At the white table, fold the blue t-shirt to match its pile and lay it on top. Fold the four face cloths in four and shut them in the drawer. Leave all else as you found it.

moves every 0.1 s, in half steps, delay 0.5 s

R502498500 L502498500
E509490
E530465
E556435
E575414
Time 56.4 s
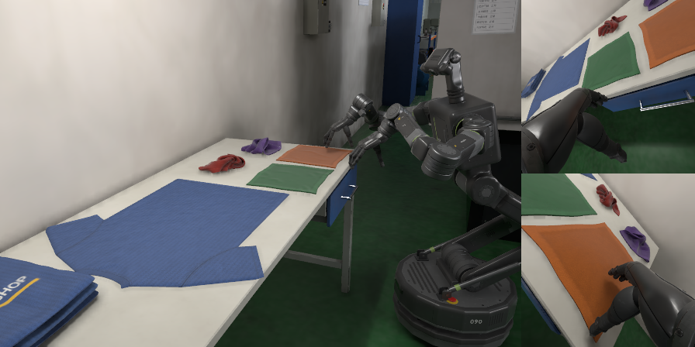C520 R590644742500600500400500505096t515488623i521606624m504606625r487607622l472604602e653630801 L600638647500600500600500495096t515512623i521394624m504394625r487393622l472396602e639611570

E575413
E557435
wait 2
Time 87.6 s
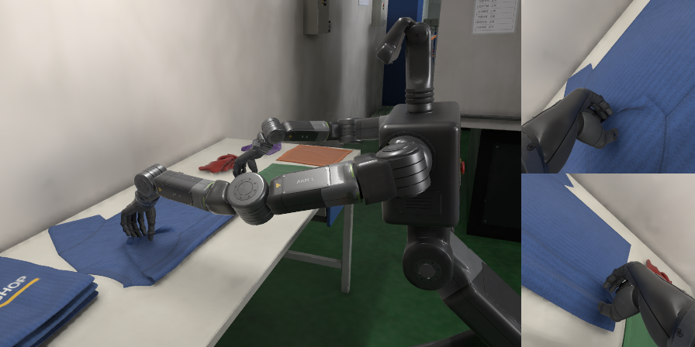C520 R483640615500600500409500541027t515526625i521568625m504568625r488568621l472570609e581600631 L411648533502600499571498430027t515474624i521433625m504433625r488432622l472430609e493598474

L503474492503492501500
L504480494502494499500
L503486497500496500500
hold
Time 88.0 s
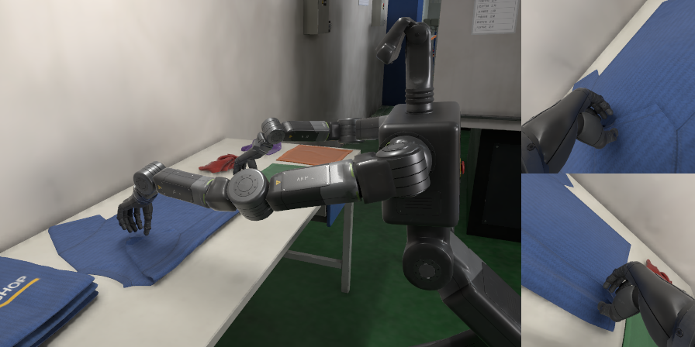C520 R483640615500600500409500541027t515526625i521568625m504568625r488568621l472570609e581600631 L408644536496600503572505431027t515474624i521433625m504433625r488432622l472430609e493596476

hold
hold
hold
hold
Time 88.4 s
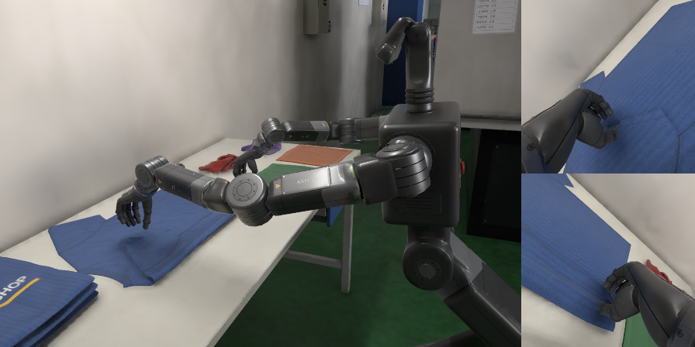C520 R483640615500600500409500541027t515526625i521568625m504568625r488568621l472570609e581600631 L408639535495600505576507435027t515474624i521433625m504433625r488432622l472430609e492597471

R501498497
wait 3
L511496486500496500500
L520496471497492499500e497514453
L531500451497488497500e496520432
R502498499501502502500 L538500444498486495500
R502500499 L545500438498484495500
L545498438498484495500
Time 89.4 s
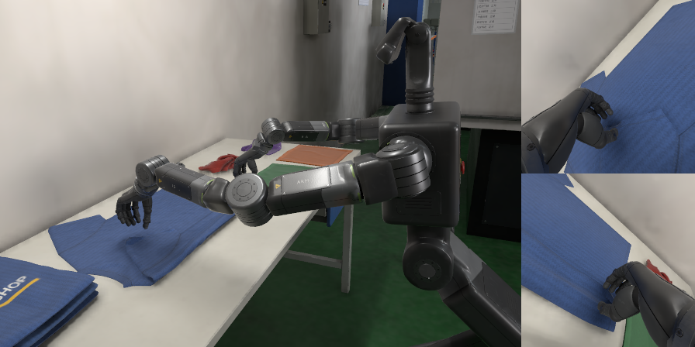C520 R483640615500600500409500541027t515526625i521568625m504568625r488568621l472570609e581600631 L408639535495600505576507435027t515474624i521433625m504433625r488432622l472430609e492598470

R502502499 L546500440498484495500
R502504499 L546502440498486495500
R502506499 L547506442498486496500
R502508499 L545510443499488498500
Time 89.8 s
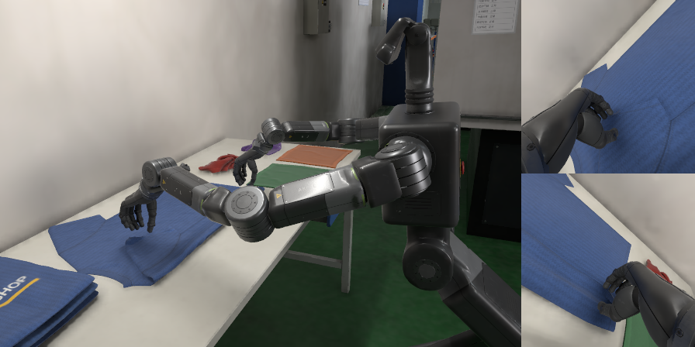C520 R483641615500600500409500542027t515526625i521568625m504568625r488568621l472570609e581600631 L413639527496600503581504441027t515474624i521433625m504433625r488432622l472430609e492602458

R502514499 L543522448500488500500
R502522499 L538534457500490500500
R502528499 L524538476e516510471
R502530499 L509532491
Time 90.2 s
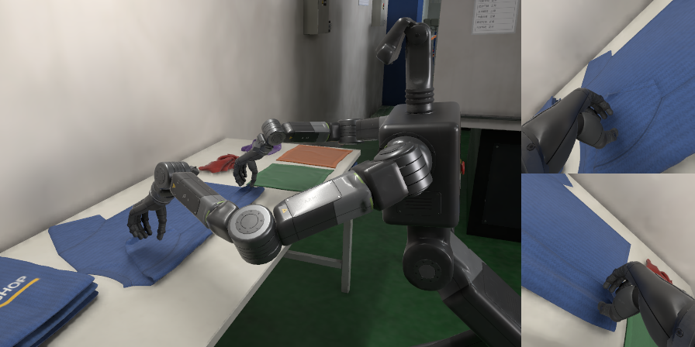C520 R483641615499600500409499542027t515526625i521568625m504568625r488568621l472570609e581600631 L423640514499600501587501450027t515474624i521433625m504433625r488432622l472430609e495605443

R503520501 L502520499
R501506502
hold
hold
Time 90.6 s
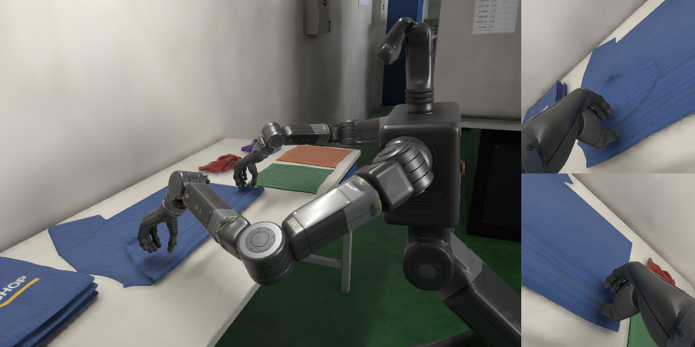C520 R483645615499600500409499542027t515526625i521568625m504568625r488568621l472570609e581602630 L431644504499600501591501458027t515474624i521433625m504433625r488432622l472430609e500609430

hold
R502498499m500499500
hold
L501498502
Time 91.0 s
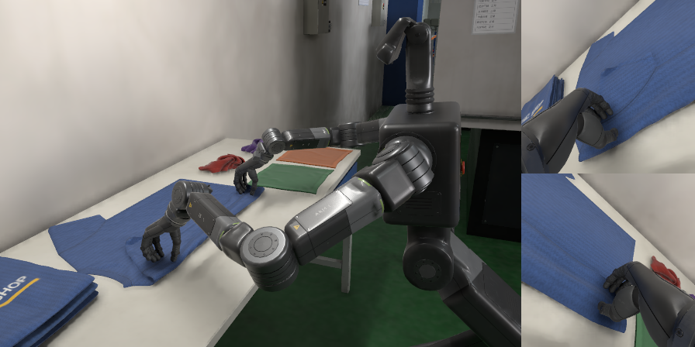C520 R483649615500600500409499542027t515526625i521568625m504568625r488568621l472570609e581603630 L432649503500600500591501458027t515474624i521433625m504433625r488432622l472430609e501610429

hold
hold
Rm501501500
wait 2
R502500499 L502500499
R502502499
R502502499m499500500 L502502499
R503502501 L502502499
R503502501 L502502499
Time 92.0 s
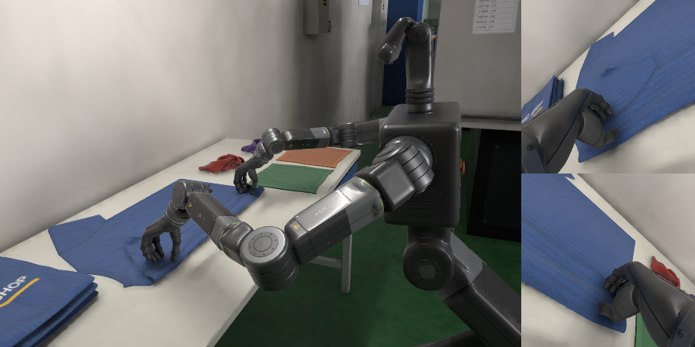C520 R483649615499600500409499542027t515526625i521568625m505567625r488568621l472570609e581603630 L432649503500600501591501458027t515474624i521433625m504433625r488432622l472430609e501610429

R503504501 L502502499
Rm500500501
R502502499 L502502499
hold
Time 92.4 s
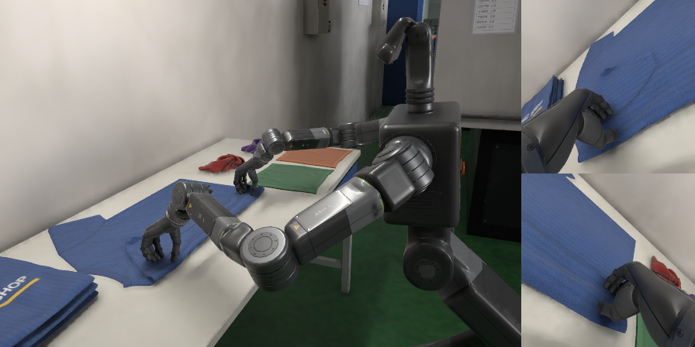C520 R483650615499600500409499542027t515526625i521568625m504567625r488568621l472570609e581603630 L432650503500600501591501458027t515474624i521433625m504433625r488432622l472430609e501610429

L500502500
Rm500501500 Lt500499500
R504504498t500501500 L504502498
R509504496 L509502496
R518502492 L518502492i500500501
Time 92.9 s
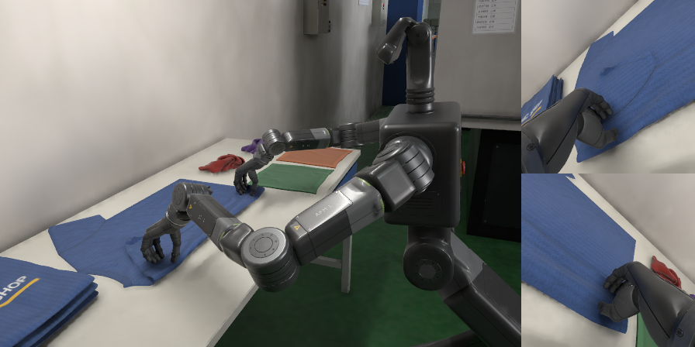C520 R483650615499600500409499542026t515526625i521567625m504567625r488568621l472570609e581604630 L432650503499600501591501458026t515474624i521433625m504433625r488432622l472430609e501611429

R527502488 L527502488
R533502485m500500501 L533502485t500501501
R536502486t499499500 L535502485
R535504485 L535502485t500502501m501500501
R535504485 L535504485i500501499
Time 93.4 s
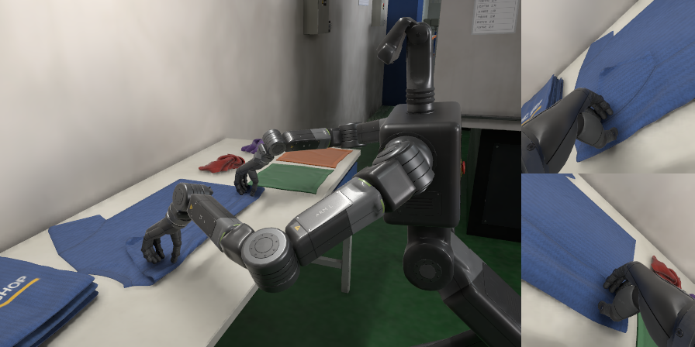C520 R484650614499600501409499542026t515527624i521567625m504568625r488568621l472570609e582604630 L433650503499600501591501458025t515473624i521433625m504433625r488432622l472430609e501611429

R529504487t500499500 L529504487
Lt501502500
Rt500499500 Lt501503500m500501500
Rm500499500 Lm500501499
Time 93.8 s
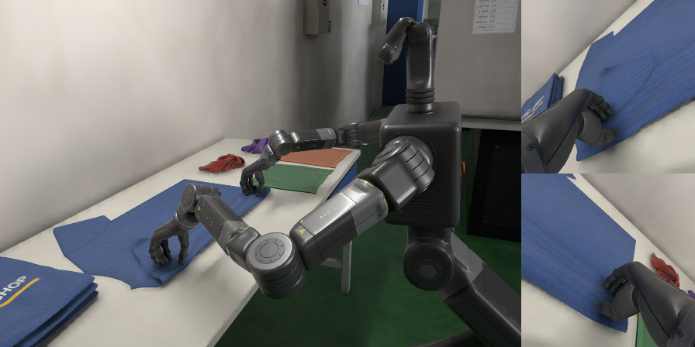C520 R490650612499600501409499542026t515527624i521567625m504568626r488568621l472570609e586604632 L439650500499600501591501458025t515472625i521432626m504432625r488432622l472430609e503611424

L504502498t500503500m499501499
Rt501499500 L504502498
R507502497 L507502497
R515502494 L515502494
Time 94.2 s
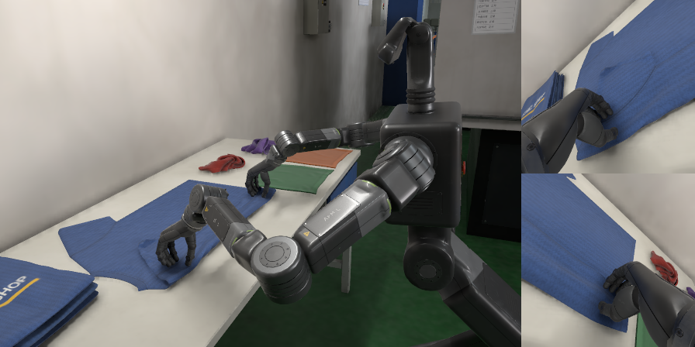C520 R494650610499600501409499542026t515527624i521567625m504568626r488568621l472570609e589604633 L443650498499600501591501458025t515473625i521433625m505432626r488432622l472430609e506611420

R526502489 L526502489
R538502483 L538502483
R548502479 L547502477
R551502477 L550502475m500499500
R551504477 L551502477
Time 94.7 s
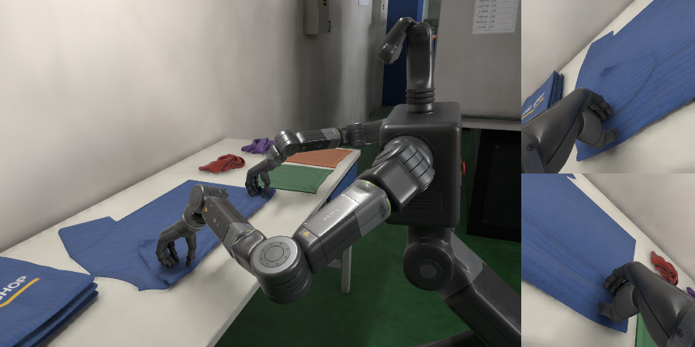C520 R494650610499600501409499542026t515526624i521567625m504567625r488568621l472570609e589604633 L443650498499600501591501458026t515474624i521433625m504433625r488432622l472430609e506611420

R551504477 L549502478
R551504477 L549502478
R550504475 L551502477m500500501
R551504477 L551502477t500501501
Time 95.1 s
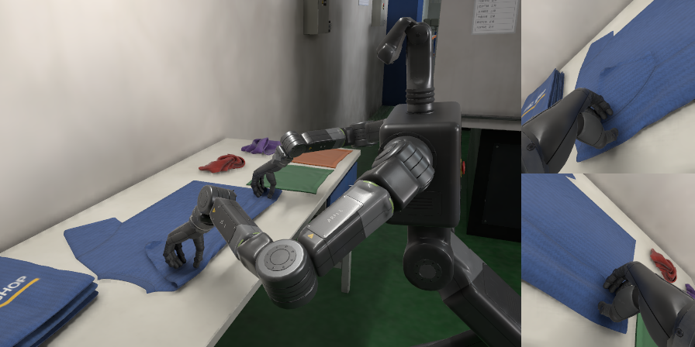C520 R500650607499600501409499542026t515526624i521567625m504567625r488568621l472570609e593604634 L449650495499600501591501458026t515474624i521433625m504433625r488432622l472430609e509610415

R551504477 L551502477
R551504477 L549502478i500500501
R549504478t500499501 L549504478
R546504480 L548504479
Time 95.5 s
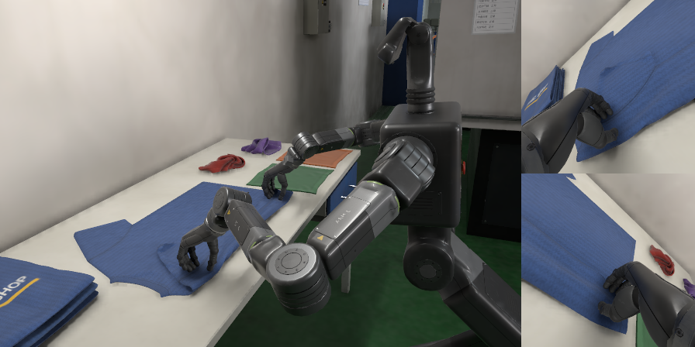C520 R510650603499600501409498542026t515526624i521567625m504567625r488568621l472570609e599604636 L459650491499600501591501458027t515474624i521433625m504432625r488432622l472430609e513608408

R538504483 L538502483m501501500
R527504488 L526504489i500500499
Rt499499500 L513504494t499503500
Lm500501499
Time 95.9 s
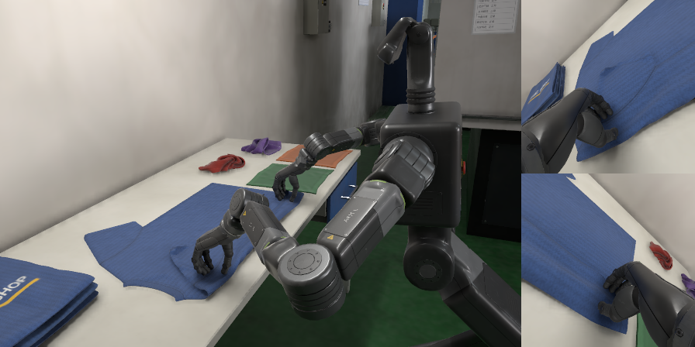C520 R521650598499600501409498542026t515526624i521567625m504567625r488568621l472570609e606603637 L469650486499600501591501458026t515473625i521432626m504432626r488432622l472430609e519604399

hold
hold
hold
R502482499498498496500t500498499i500501500m500501500r500501500l500501500 L502480499497500499500t500503500i500499500m499499500r500499500l500499500
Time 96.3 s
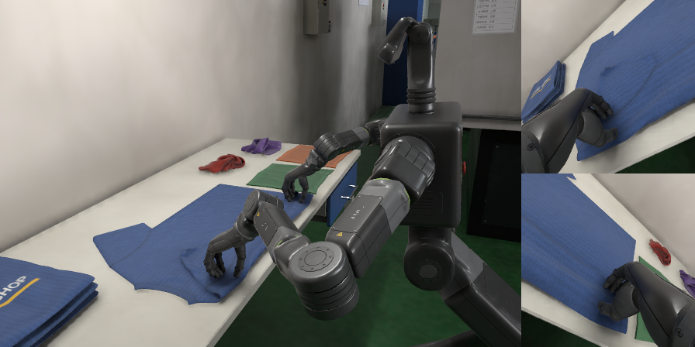C520 R527650595499600501409499542026t515526625i521567625m504567625r488568621l472570609e609603638 L476650483499600501591501458026t515473625i521433626m505432626r488432622l472430609e521601396

R495462504 L495458504497502497500
R475444518 L469442518499508498500
R453444532t500500501 L441444535499514498500t500499500
R437454541 L419454549500518500500
R430470544t500501500 L411470555500522500500
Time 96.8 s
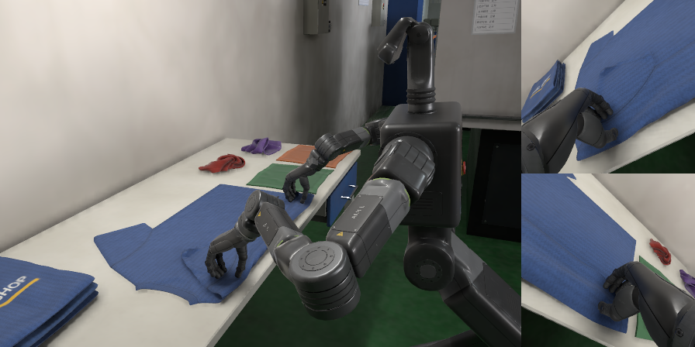C520 R527650595499600501409499542026t515526625i521567625m504567625r488568621l472570609e609603638 L476650483499600501591501458026t515474624i521432625m505433625r488432622l472430609e521601396

R433484545 L409484556500522500500
R434486543 L409488556500522500500
R435490542 L409490556501522502500
R437492541 L409492556501520502500
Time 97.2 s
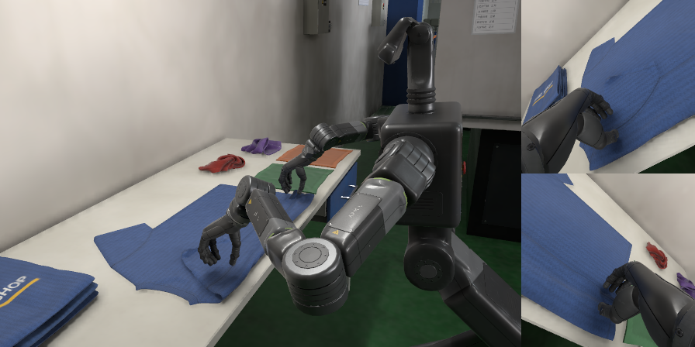C520 R521640599501600500409501541029t515524624i521568625m504568625r488569621l472571609e604599638 L468640487501600499588499452029t515476624i521432625m504432625r488431622l472429609e514603404

R439494540 L409494556501520502500
R441492539 L410494558501520502500
R442494537 L409496556501518502500
R444494536 L409496556501516502500
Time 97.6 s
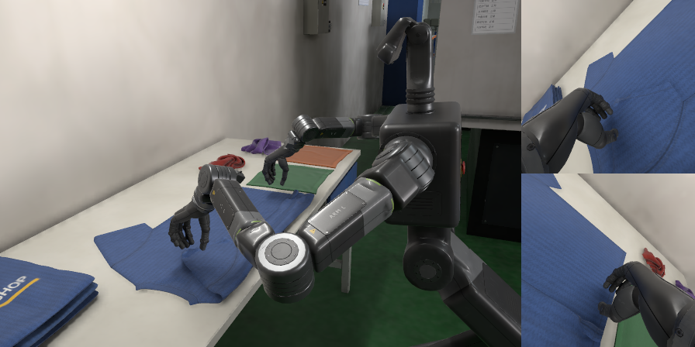C520 R508637607501600500409501541028t515525624i521568625m504568625r488569621l472571609e598598637 L451637498502600499581498441028t515475625i521432625m504432625r488431622l472429609e506606416

R454498529 L423498547501514502500
R463496525 L435498540501512502500
R468496521 L441498535502510504500
R472496517 L452498530500508504500
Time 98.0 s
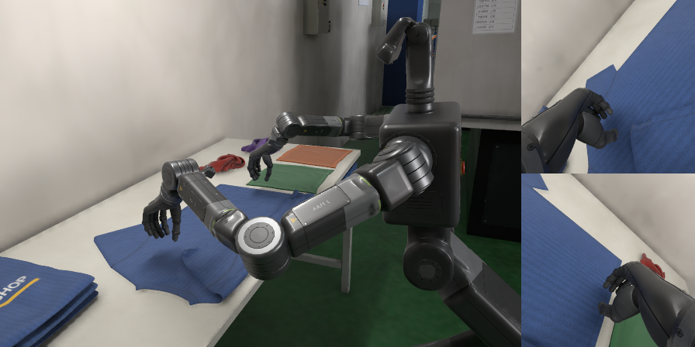C520 R495636615501600500409501541028t515525624i521568625m504568625r488569621l472571609e590598635 L432636509502600499571498429028t515475625i521432625m504432625r488431622l472429609e497606434

R479498512 L465498520499506503500
R484498509 L477498512
R491498504 L492498506500502500500
L500500500
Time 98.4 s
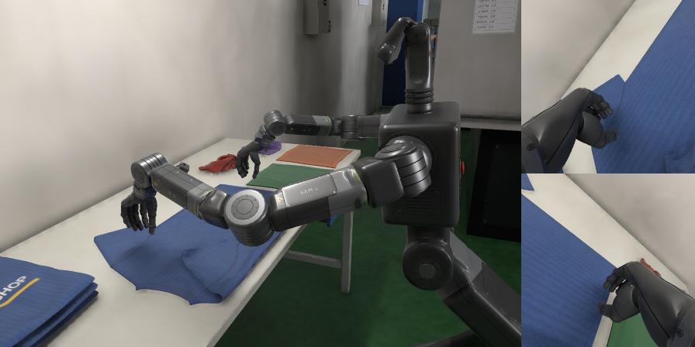C520 R485635622501600500409501541028t515525624i521568625m504568625r488569621l472571609e583597633 L416635520502600499563498422028t515475625i521432625m504432625r488431622l472429609e491599456

R502496499
hold
E500501
E500515
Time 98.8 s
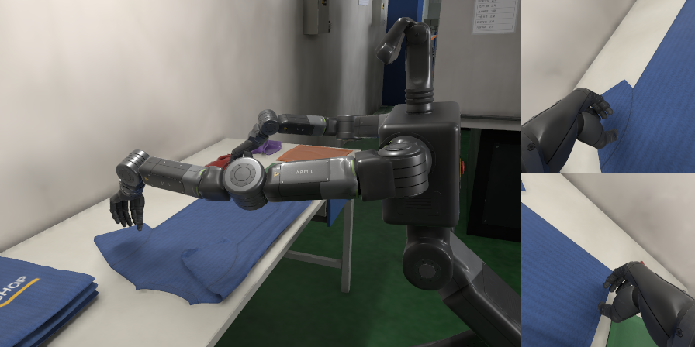C520 R479635625501600500409501541028t515525624i521568625m504568625r488569621l472571609e579597631 L407635525501600499559499419028t515475625i521432625m504432625r488431622l472429609e491584479

E500540
R502498499 E500567
E500579
E500569
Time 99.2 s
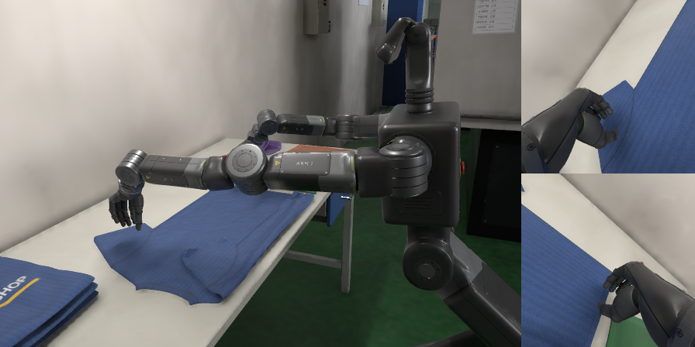C520 R479635625501600500409501541028t515525624i521568625m504568625r488569621l472571609e579596631 L407635526501600500558499419028t515475625i521432625m504432625r488431622l472429609e492582480

hold
hold
hold
hold
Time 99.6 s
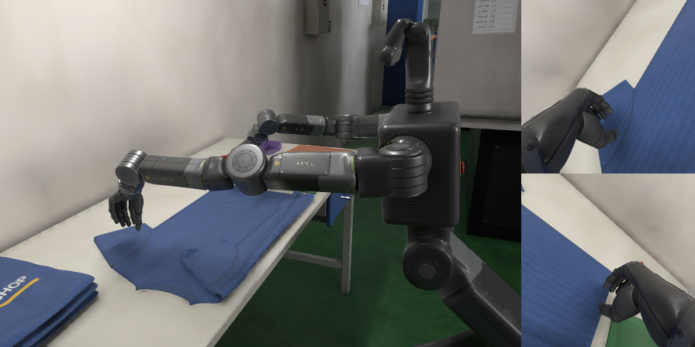C520 R479635625501600500409501541028t515525624i521568625m504568625r488569621l472571609e579596631 L407635525501600499558499419028t515475625i521432625m504432625r488431622l472429609e492583480

hold
hold
hold
E500493
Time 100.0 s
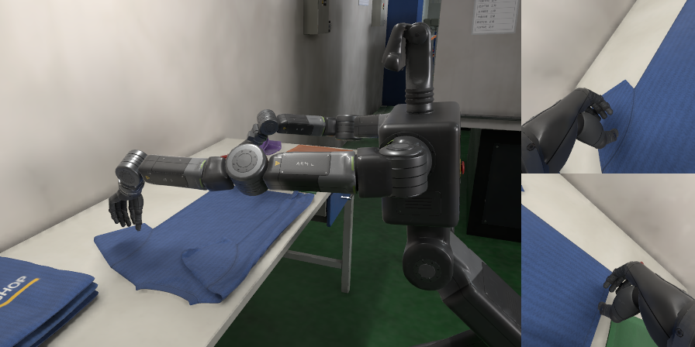C520 R479635625501600500409501541028t515525624i521568625m504568625r488569621l472571609e579597631 L407635525501600499559499419028t515475625i521432625m504432625r488431622l472429609e492583480

E500471
E500443
E500423
E500425
E500447
hold
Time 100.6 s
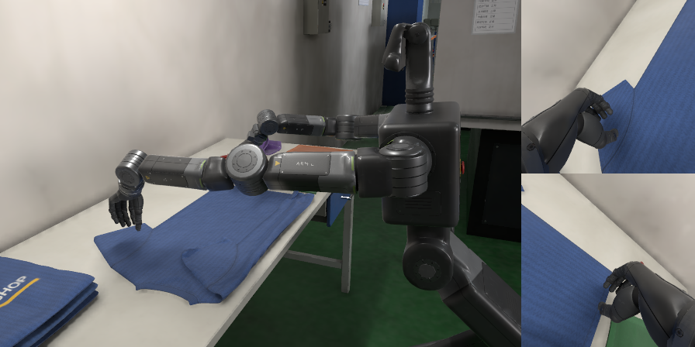C520 R479635625501600500409501541028t515525624i521568625m504568625r488569621l472571609e579597631 L407636525501600499559499419028t515475625i521432625m504432625r488431622l472429609e492583480

hold
hold
hold
hold
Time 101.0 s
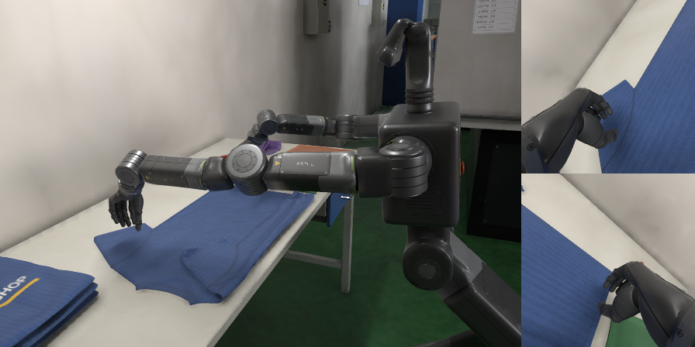C520 R479635625501600500409501541028t515525624i521568625m504568625r488569621l472571609e579597631 L407635525501600499559499419028t515475625i521432625m504432625r488431622l472429609e492583480

hold
B501500500
B507500500
B519500500
L500500500500500500500 B533499500
Le498504496 B543499500
